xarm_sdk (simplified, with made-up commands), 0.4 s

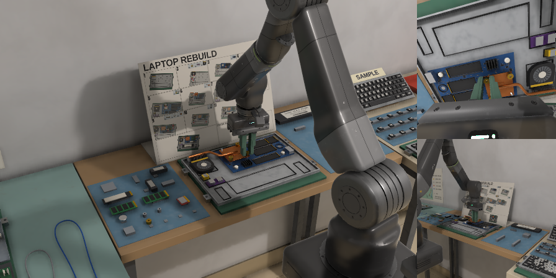R 535 4 41, 0 0 -100, 12 99 0, 13. Base. Camera -507 653 835, 76 -38 -52, -45 -89 -1
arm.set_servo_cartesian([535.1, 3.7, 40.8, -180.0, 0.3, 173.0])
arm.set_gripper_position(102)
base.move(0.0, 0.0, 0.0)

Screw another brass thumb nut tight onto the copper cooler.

arm.set_servo_cartesian([534.0, 4.3, 41.1, -180.2, 0.5, 123.8])
arm.set_gripper_position(0)
base.move(-0.1, 0.0, 0.0)
